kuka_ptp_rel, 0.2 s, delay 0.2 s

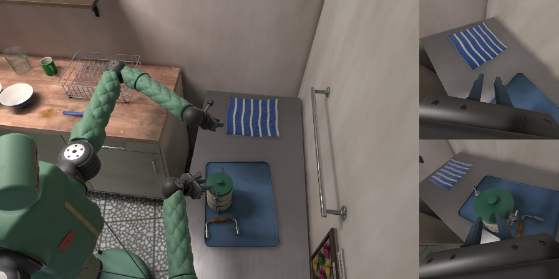R joints 85 3 -92 116 -141 69 71, 552 367 205, 47 59 -66, 78 -62 0, 30. L joints 91 103 -90 132 -135 84 82, 539 690 252, 45 55 -70, 78 -63 0, 24. Torso joints 697. Camera 756 -317 1427, -16 60 -78, 97 24 -2

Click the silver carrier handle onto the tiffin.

R: PTP_REL {A1 -2.93, A2 1.12, A3 -2.41, A4 -0.16, A5 -4.73, A6 4.44, A7 5.28}
L: PTP_REL {A1 -0.16, A2 0.03, A3 -0.26, A4 0.03, A5 -0.29, A6 -0.25, A7 0.24}
SET_torso({t1 3.1})
